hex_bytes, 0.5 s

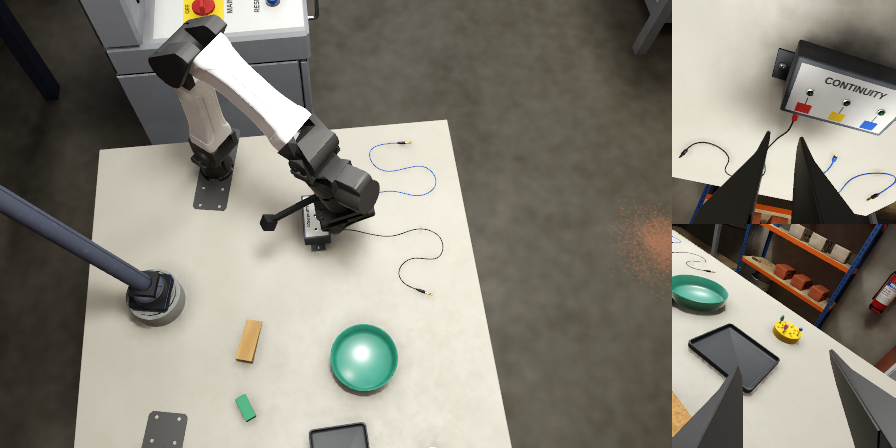R -104 1021 -9, 83 17 53, 52 -57 -64, 75. L -30 1088 522, 31 95 2, -16 3 99, 24. Camera 1151, -2 90 43, 100 2 0

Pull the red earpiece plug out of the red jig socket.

80080080080080080000082D86F9C47ED7F38E3C09
